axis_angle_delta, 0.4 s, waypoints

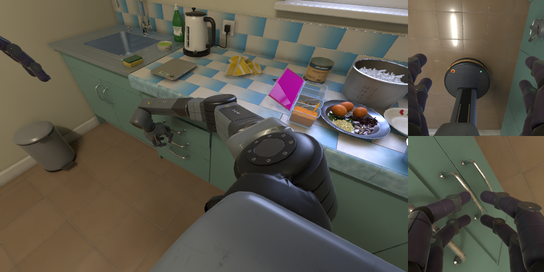R 672 -553 -14, -1 -44 -90, 54 76 -38, 14, tips 22 -16 176, 22 16 176, -22 16 176, -22 -19 177. L 609 -98 568, 0 0 -100, 0 -100 0, 151, tips 22 88 176, 22 -88 176, -22 -88 176, -22 88 176. Camera 94 -69 747, 38 -59 -71, -84 -54 0

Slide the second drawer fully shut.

right position: -0.1 -1.8 0.0; rotation: 0.04 -0.86 -0.51 0.2; gripper: 1.4; thumb: 0.0 0.0 0.0; index: 0.0 0.0 0.0; middle: 0.0 0.0 0.0; ring: 0.0 0.1 -0.1
left position: 0.0 0.0 0.0
